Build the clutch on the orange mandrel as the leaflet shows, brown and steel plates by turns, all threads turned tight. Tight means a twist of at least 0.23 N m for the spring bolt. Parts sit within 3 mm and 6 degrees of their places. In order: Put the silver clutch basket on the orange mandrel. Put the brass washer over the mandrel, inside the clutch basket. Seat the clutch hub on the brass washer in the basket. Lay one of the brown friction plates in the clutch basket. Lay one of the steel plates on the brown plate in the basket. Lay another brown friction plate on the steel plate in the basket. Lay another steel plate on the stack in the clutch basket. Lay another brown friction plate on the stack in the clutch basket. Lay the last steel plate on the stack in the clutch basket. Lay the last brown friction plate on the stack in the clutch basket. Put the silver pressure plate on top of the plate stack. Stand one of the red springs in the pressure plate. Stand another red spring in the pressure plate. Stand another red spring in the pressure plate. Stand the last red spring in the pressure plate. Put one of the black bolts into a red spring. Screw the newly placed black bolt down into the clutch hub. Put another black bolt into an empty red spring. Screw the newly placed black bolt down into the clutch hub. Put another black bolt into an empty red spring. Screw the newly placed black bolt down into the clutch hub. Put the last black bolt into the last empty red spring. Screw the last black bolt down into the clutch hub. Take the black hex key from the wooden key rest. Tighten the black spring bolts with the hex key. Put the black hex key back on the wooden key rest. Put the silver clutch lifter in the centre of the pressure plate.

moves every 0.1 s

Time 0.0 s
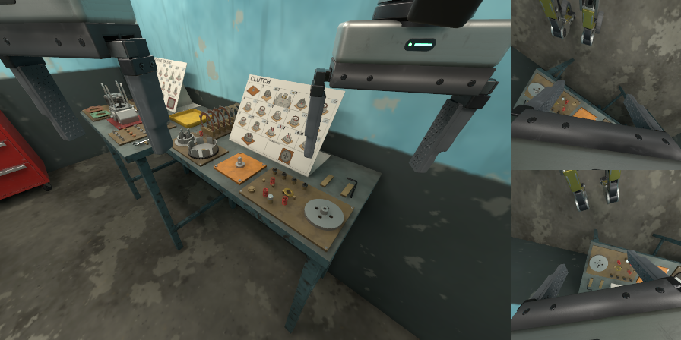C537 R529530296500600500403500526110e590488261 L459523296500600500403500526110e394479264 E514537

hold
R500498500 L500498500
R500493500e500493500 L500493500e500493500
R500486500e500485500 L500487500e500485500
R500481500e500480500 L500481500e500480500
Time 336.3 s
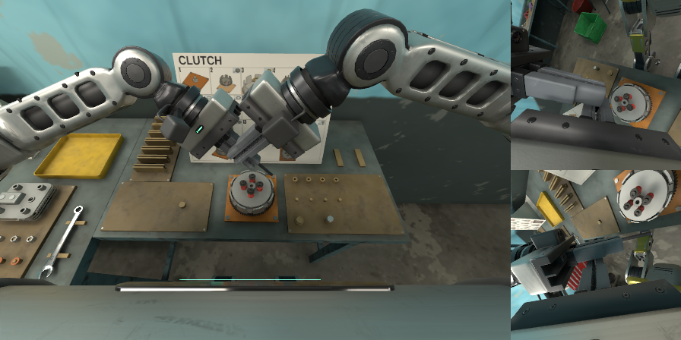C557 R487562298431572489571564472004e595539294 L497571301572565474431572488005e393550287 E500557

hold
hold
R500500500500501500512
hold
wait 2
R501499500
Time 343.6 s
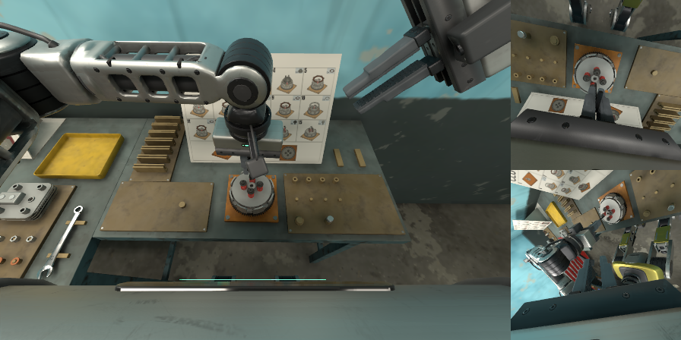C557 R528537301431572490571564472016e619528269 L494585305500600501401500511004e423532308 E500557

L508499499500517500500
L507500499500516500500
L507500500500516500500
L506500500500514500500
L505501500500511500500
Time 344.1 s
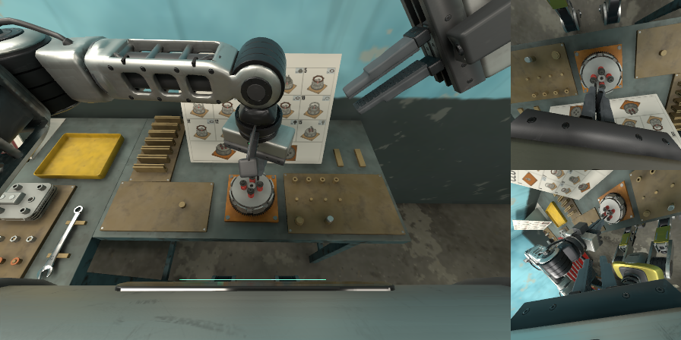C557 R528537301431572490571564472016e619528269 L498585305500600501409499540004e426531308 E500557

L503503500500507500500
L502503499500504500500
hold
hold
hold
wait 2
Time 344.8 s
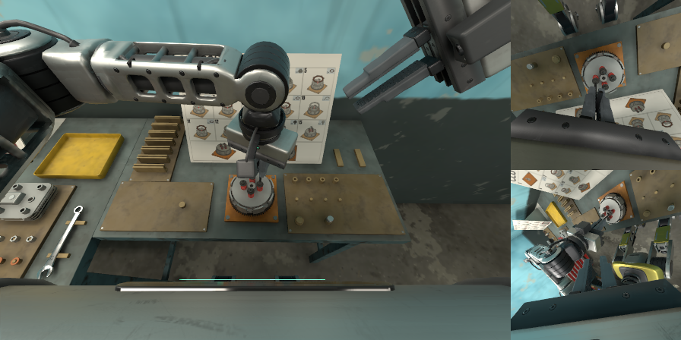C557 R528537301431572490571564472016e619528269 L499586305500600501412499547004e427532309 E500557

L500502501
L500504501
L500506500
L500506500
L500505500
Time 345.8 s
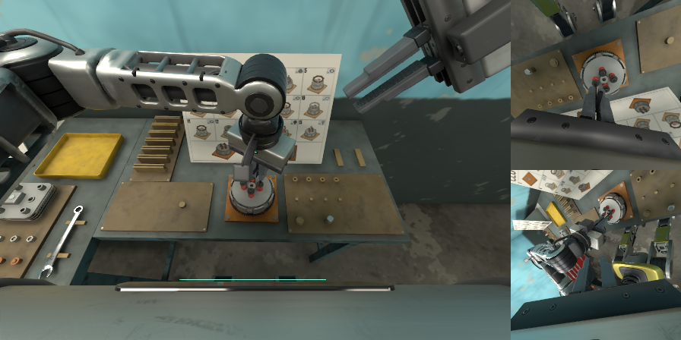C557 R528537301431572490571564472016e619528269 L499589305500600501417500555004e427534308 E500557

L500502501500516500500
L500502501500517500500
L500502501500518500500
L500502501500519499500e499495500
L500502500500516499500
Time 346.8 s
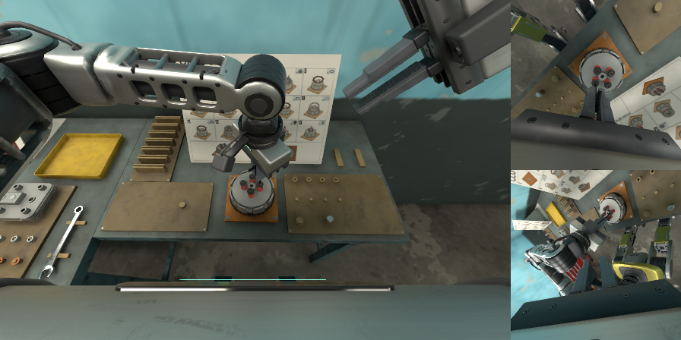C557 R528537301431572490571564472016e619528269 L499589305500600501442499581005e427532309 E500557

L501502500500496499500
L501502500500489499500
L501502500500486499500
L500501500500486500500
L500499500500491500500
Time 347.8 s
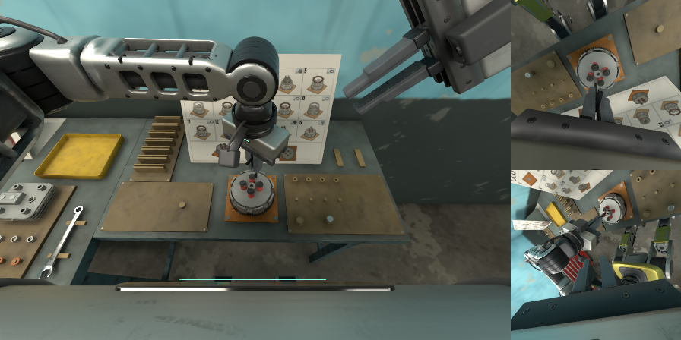C557 R528537301431572490571564472016e619528268 L496585309500600501420500560004e424531308 E500557

L492500509500493500500
L496502505500496500500
L499502502
hold
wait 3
L500501500
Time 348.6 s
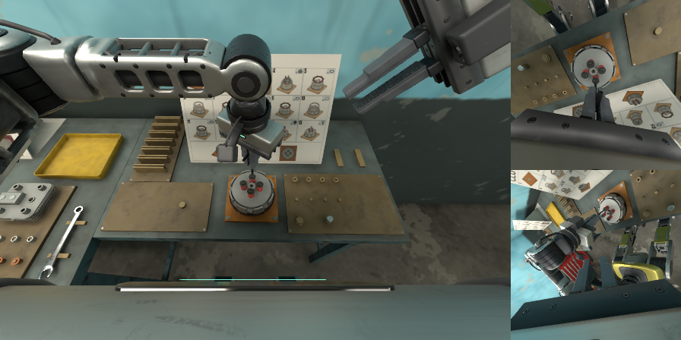C557 R528537301431572490571564472016e619528268 L495586311500600501417500556004e422531308 E500557

L500503500
L500506500
L500507500
L500505500
L500504500
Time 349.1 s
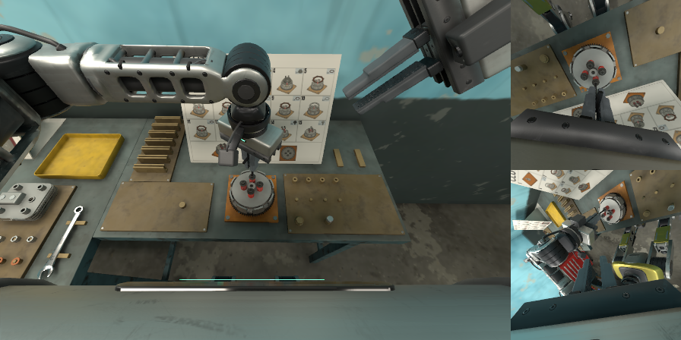C557 R528537301431572490571564472016e619528268 L495589311500600501417500556004e422533307 E500557

L500503500500501500500
L500502501500503499500
L500502501500508499500
L500502500500513500500
L500502500500516500500
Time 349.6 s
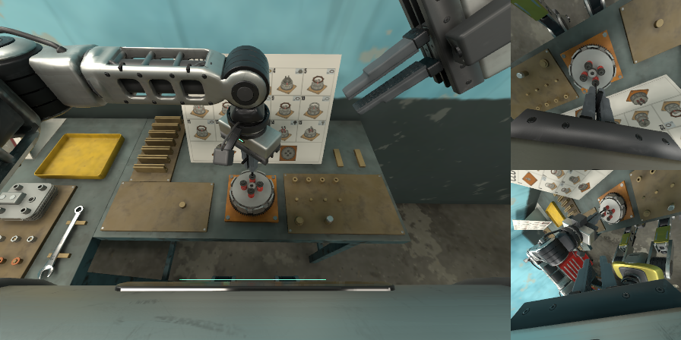C557 R528537301431572490571564472016e619528269 L494589311501600501424500565004e422533307 E500557

L500502501500518500500
L500502501500519500500
L500502500500518500500
L500502500500515500500
L500502500500512500500
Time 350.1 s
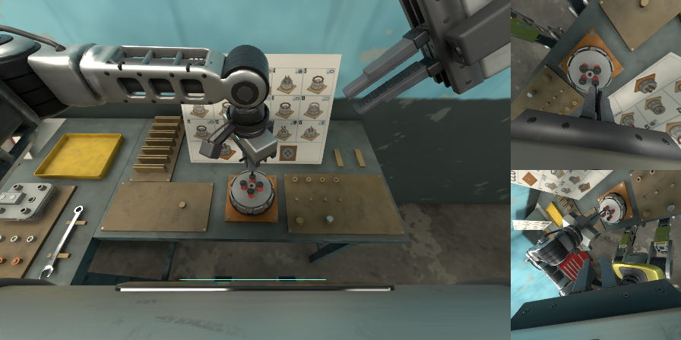C557 R528537301431572490571564472016e619528268 L494589311501600501446499584005e422533307 E500557

hold
L500501500500504499500
hold
hold
L501501500499496500500
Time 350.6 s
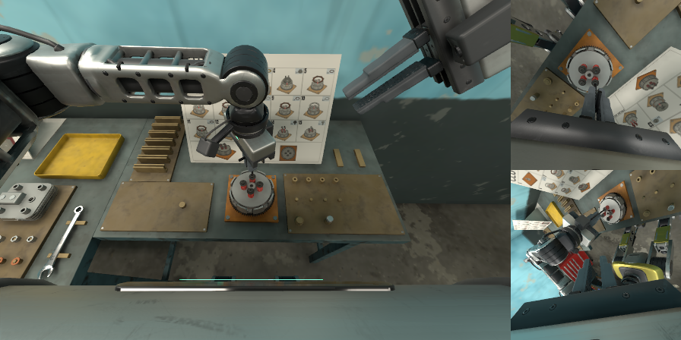C557 R528537301431572490571564472016e619528269 L494589311501600501450499587005e421532307 E500557

L501501500499490500500
L500501500500486500500e499499500
L500501500500486500500
L500499500500491500500
L500496500500496500500
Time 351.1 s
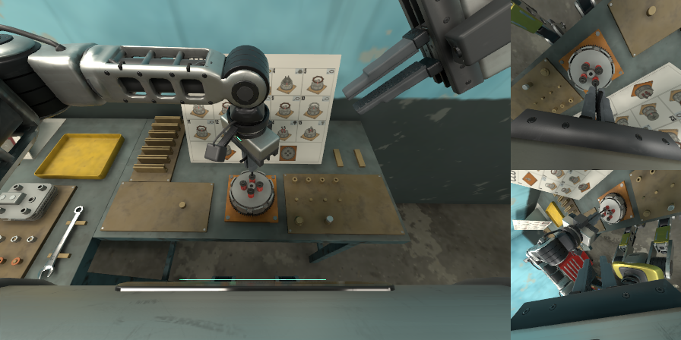C557 R528537301431572490571564472016e619528268 L494589311501600501433500575004e422532307 E500557

L500492498500497500500
L500490495500494500500
L499492491500490500500
L499496488500486500500
L499498485500483500500
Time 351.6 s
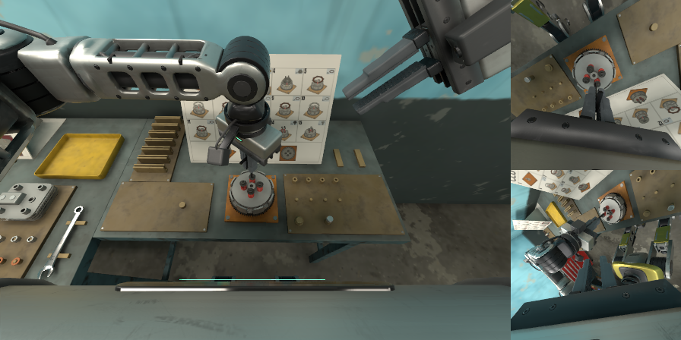C557 R528537301431572490571564472016e619528268 L494585307501600501423500563004e422531307 E500557

L499499485500482500500
L500500486500484500500
L500501489500487500500
L500502493500492500500
L500502496500496500500
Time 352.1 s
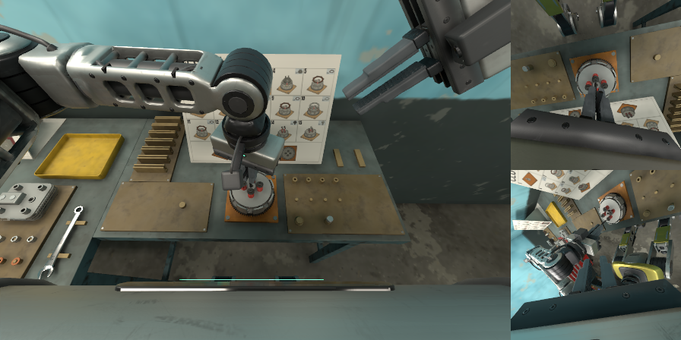C557 R528537301431572490571564472016e619528268 L494586301500600502409500541004e422532307 E500557

hold
hold
hold
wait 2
L500502500
L499504500
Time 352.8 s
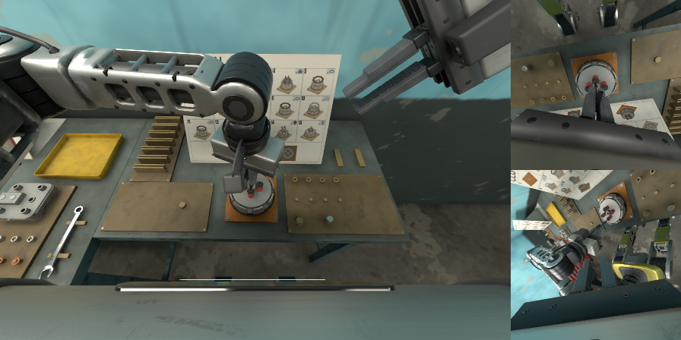C557 R528537301431572490571564472016e619528268 L494586300500600502408500540004e422533307 E500557

L499506500
L500506499
L500506499500501500500e500500500
L500505500
L500503500499501500500
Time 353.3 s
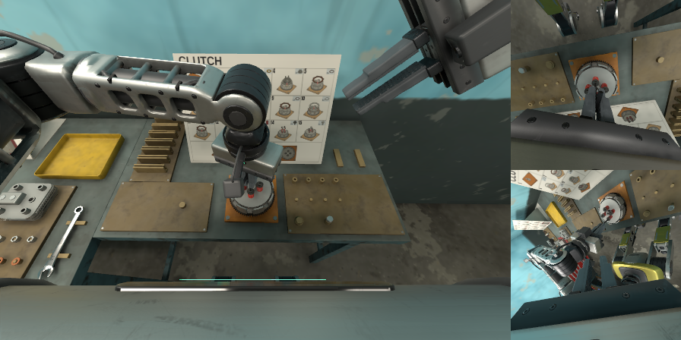C557 R528537301431572490571564472016e619528268 L494589300500600502409500541004e422534307 E500557

L500502500499503500500
L500502500500508500500
L499502500500513500500
L499502500500517500500
L500502500500518500500
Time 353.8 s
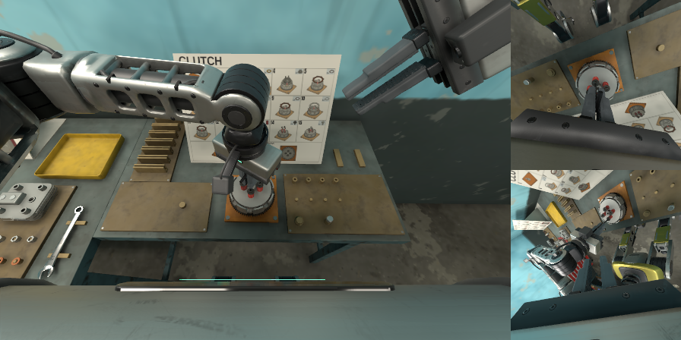C557 R528537301431572490571564472016e619528268 L493589300501600502419500559004e421533307 E500557

L500502500500519500500
L500502500500519500500
L500502500500516500500
L500502500499512500500
hold
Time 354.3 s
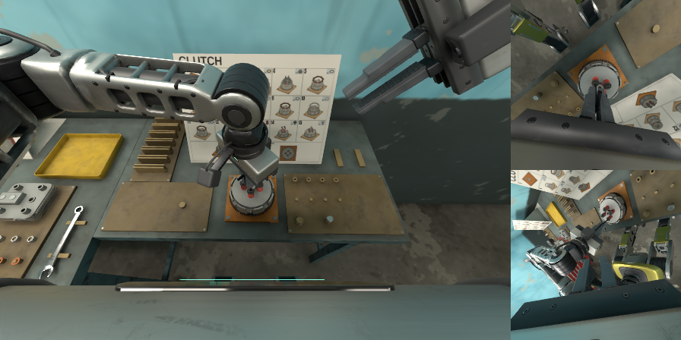C557 R528537301431572490571564472016e619528268 L493589300501600501435499576005e421533307 E500557

hold
hold
L501502499500496499500
L502502499500490499500
L503502499499487500500
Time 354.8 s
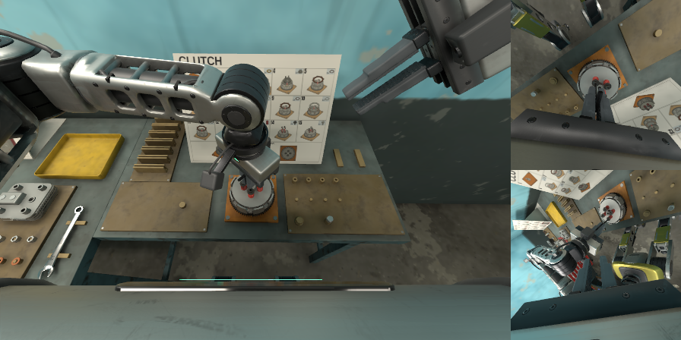C557 R528537301431572490571564472016e619528268 L494589300501600502428500570005e421533307 E500557

L503501499499486500500
L502498500500491500500
L501495500500496499500
L501493500500495498500
L501493500499491498500e497494500
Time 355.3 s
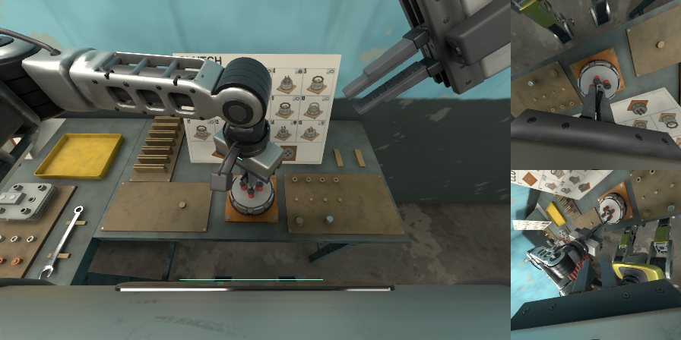C557 R528537301431572490571564472016e619528268 L494587300502600501418501558004e422533307 E500557

L501493500497489495500e491496498
L501492500496487491500e482504494
L502491500494487487500
L503492500492487485500
L503493500491487484500
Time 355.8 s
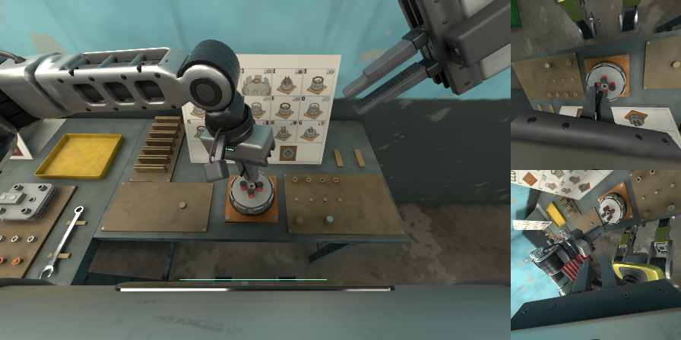C557 R528537301431572490571564472016e619528268 L495583300524597493410525535004e412535304 E500557

R499501500 L503492500490487484500
R493503499 L503491500489488484500
R485507499 L502491500488488485500
R473512499 L502492501487489485500
R462517498 L502491501487489485500
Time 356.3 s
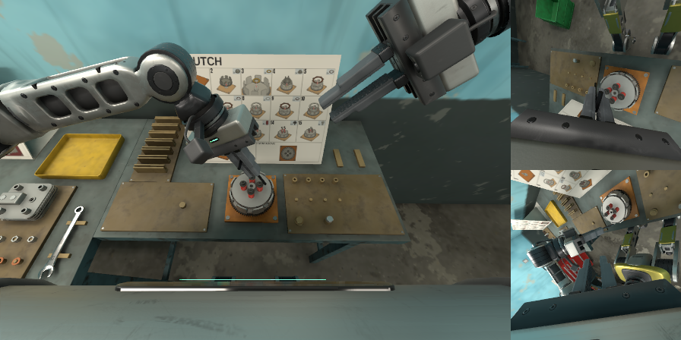C557 R519541301431572490571564472016e616530273 L497578300553582481417555505004e399543295 E500557

R457519497 L502491501487490485500
R457519497e475504530 L502490500488493486500
R462518498 L501490501492496488500
R471515498 L500490501496499491500
R483510499 L500491501498500495500
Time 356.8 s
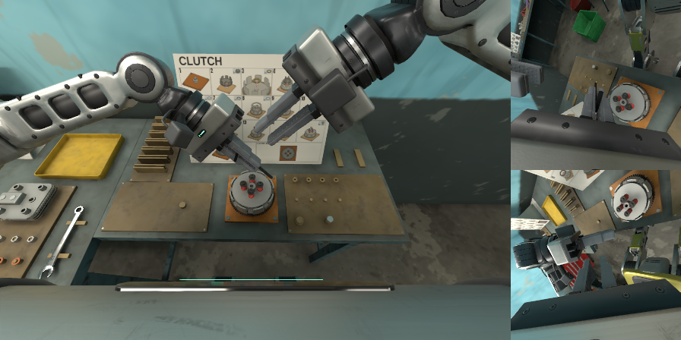C557 R499551299431572490571564472016e604533288 L497573301571565475431571488004e393548287 E500557

R492505500 L500494501499500498500
hold
R500501500
hold
L500500500
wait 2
R498502499
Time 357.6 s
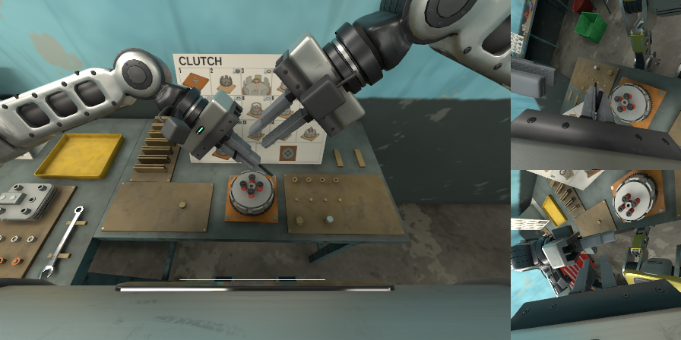C557 R498552299431572490571564472016e602534289 L497572301572564474431572487004e392548287 E500557

R495504499
R492508499
R489511499
R487513498
R486515498
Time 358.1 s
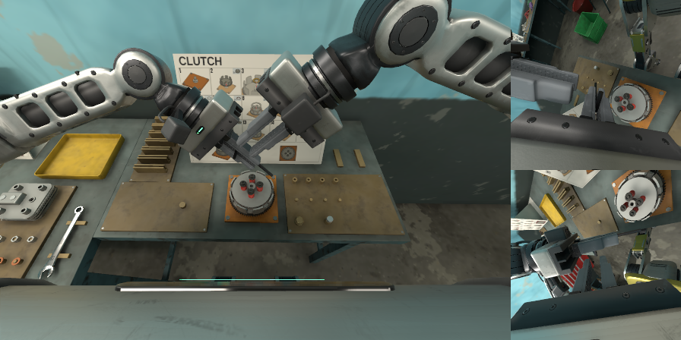C557 R492557298431572490571564472016e599537292 L497572301572564474431572488004e392548287 E500557

R486514498
R488513498
R492509499
R496505499
hold
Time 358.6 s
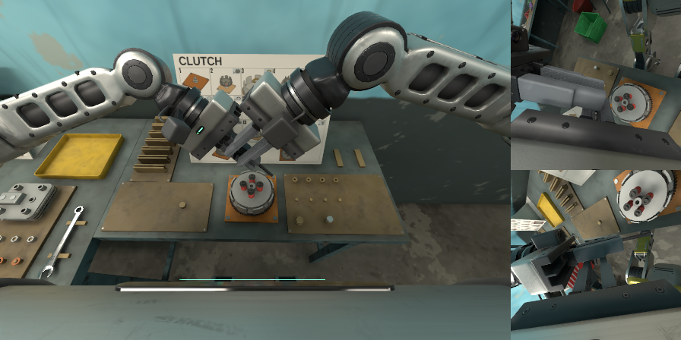C557 R487562298431572490571564472016e595540294 L497572301572564474431572488004e392548287 E500557

hold
R500500500500500500484
hold
hold
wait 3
L500500500500500500518
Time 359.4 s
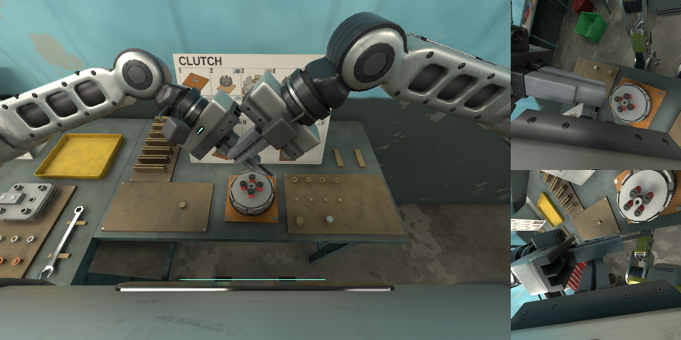C557 R487562298431572490571564472004e595540294 L497572301572564474431572488004e392548287 E500557

hold
hold
hold
L498499500
L496496501
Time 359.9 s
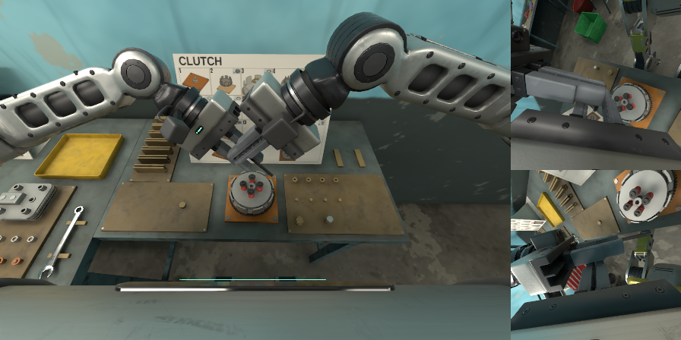C557 R487562298431572490571564472004e595540294 L497571301572564474431572487022e392548287 E500557

L492492503
L486487505
L479485507500500501500
L474485507501500502500
L468492504502501505500
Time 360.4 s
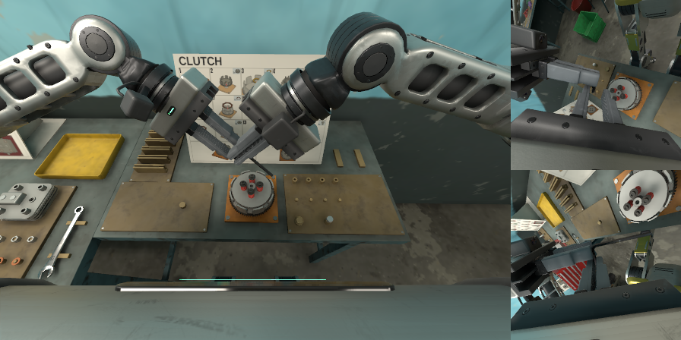C557 R487562298431572490571564472004e595540294 L486564304571566475430570488022e387544283 E500557

L461503501504502510500
R501498500 L457512499506502513500e483486482
R505495501 L454519497506502515500e482485479
R512493503500500499500 L452522496506503517500
R520493507500500498500 L452522496507503518500
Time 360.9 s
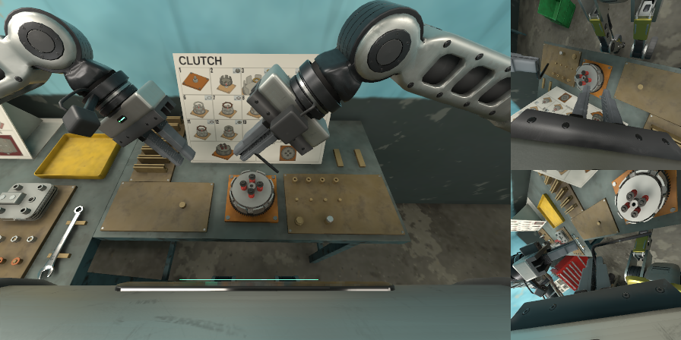C557 R491560299432572490572564472004e597539293 L461572303549585481413550499022e377536273 E500557

R528501513499502495500e517491488 L453521495507502517500
R534512519496505492500 L452521496507502517500
R537520523494508490500 L452521496507503517500
R538524525493511489500 L452521496507503517500
R539525525493512489500 L452520497507502517500
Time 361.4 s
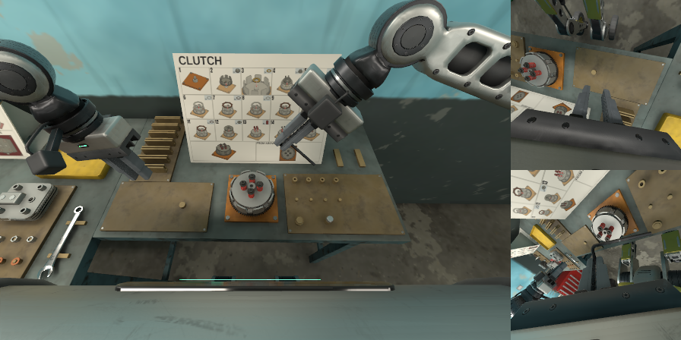C557 R511569310443582491576548456004e606537285 L435584301519598493402519508022e370532259 E500557

R540525525494513489500 L454518497506502516500
R540525526495513489500 L462515497505502514500
R539525526495513488500 L474510498504501510500
R539525526495513488500e504497496 L486505499502501506500
R540525526495514489500e503497497 L494502500
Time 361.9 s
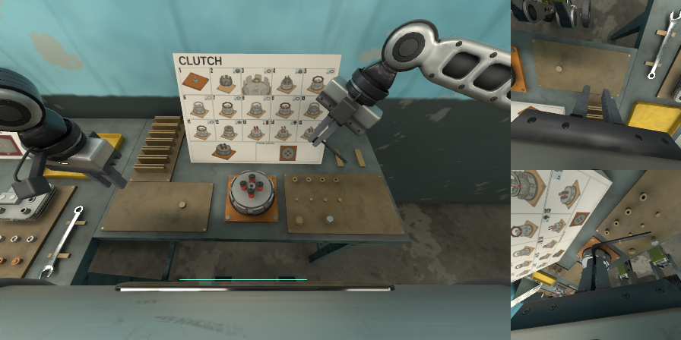C557 R533583324460591494570527433004e610536281 L419590300500600500401500511022e368530250 E500557

R539525526496514489500e501499499
R538525526497514489500
R538524527498514489500
R538525527498514488500
R537526528498515488500
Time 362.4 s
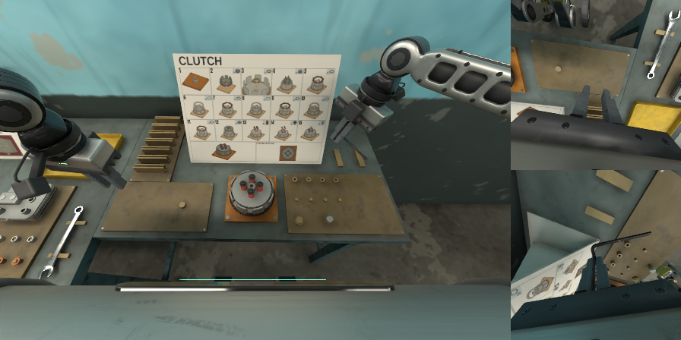C557 R554596339478598497552509415004e609537282 L419590300500600500401500511022e368530250 E500557

R537525528499515489500
R537525528500515489500
R537525528501515489500
R534525526501515490500
R528525522502515492500
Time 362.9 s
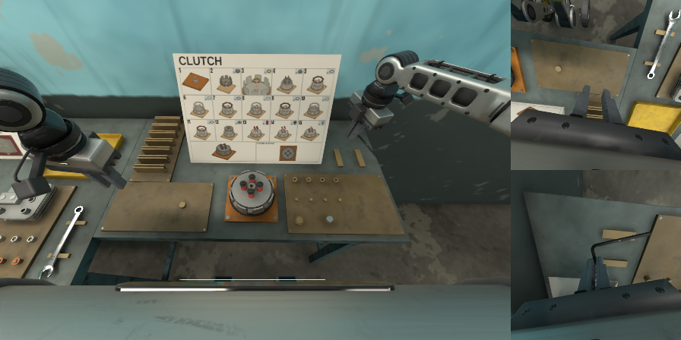C557 R574611353497600500527500404004e603541287 L419590300500600500401500511022e368530250 E500557

R520524515502514494500e489506509
R510522508501512497500
R503519504501509499500
R500516501
R500511500
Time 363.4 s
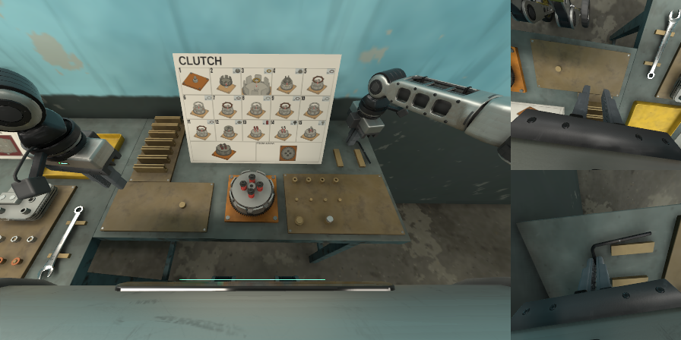C557 R578621357501600501511501401004e598545290 L419590300500600500401500511022e368530250 E500557

R500506501
R500503500
hold
hold
R500500500
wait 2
R500500500500500500510
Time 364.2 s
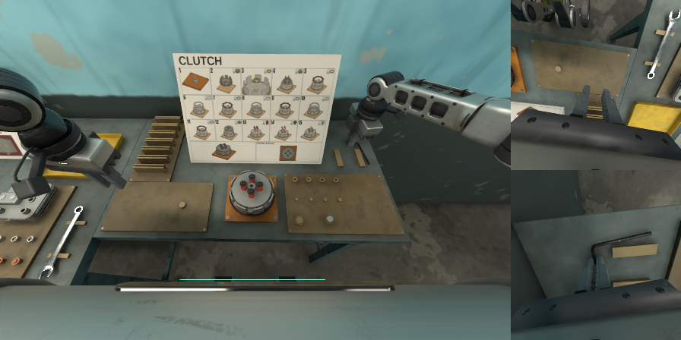C557 R579622357501600501511501401004e598546290 L419590300500600500401500511022e368530250 E500557

hold
hold
hold
hold
R500497500
R499492499500502500500
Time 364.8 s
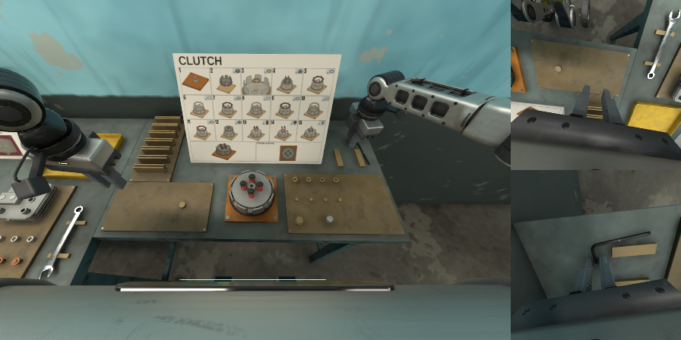C557 R578621357501600501511501401014e598546290 L419590300500600500401500511022e368530250 E500557

R498485497500511500500
R496482492500521500514
R490484480500528500500
R484488468500533500500
R481491459500534501500e521494480
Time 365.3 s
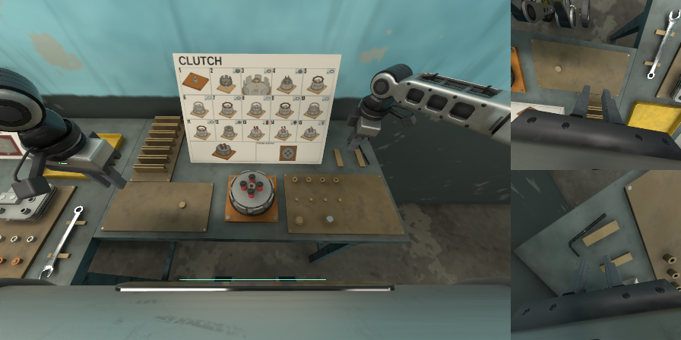C557 R573613346502600501464502407028e605543285 L419590300500600499401500511022e368530250 E500557

R479493455500534501500e520494479
R477494453500535501500e516497481
R476494452500535501500e513499483
R477494452499534501500
R477495452499534501500
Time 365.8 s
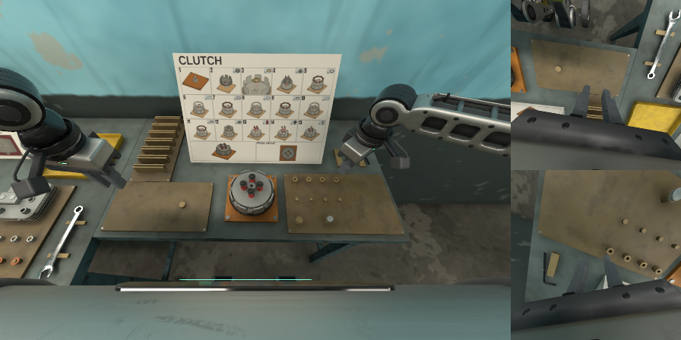C557 R560610320501600501415501447028e613541274 L419590300500600499401500511022e368530250 E500557

R477494453499534501500
R477494453499534501500
R477494454499531501500
R478494455499526500500
R481496461499515500500
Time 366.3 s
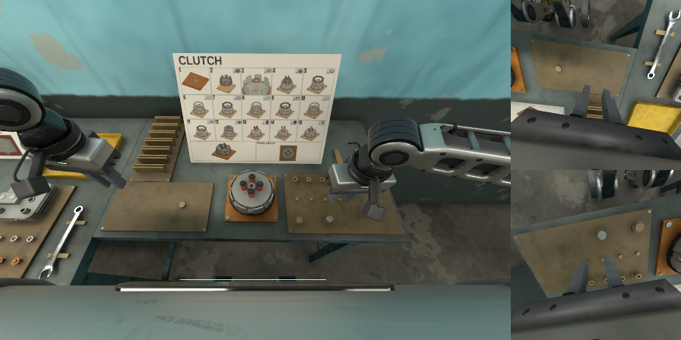C557 R548606295501600500400501500028e615543270 L419590300500600500401500511022e368530250 E500557

R484497469
R490499481500501501500e497501503
R496500491
R499500497
R499500499499500500500
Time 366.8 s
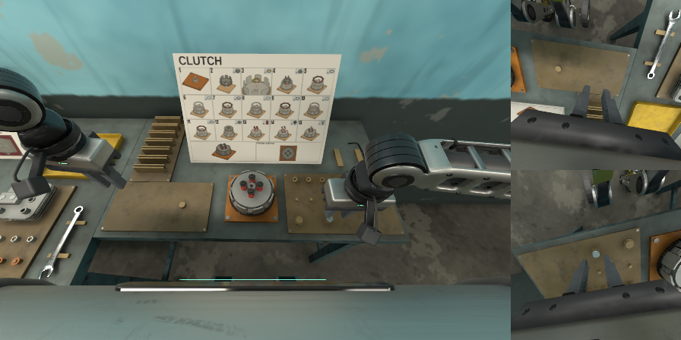C557 R544606288500600500400500502028e614545271 L419590300500600500401500511022e368530250 E500557

hold
R500500500
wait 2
R500502500
R500505500
R500510500
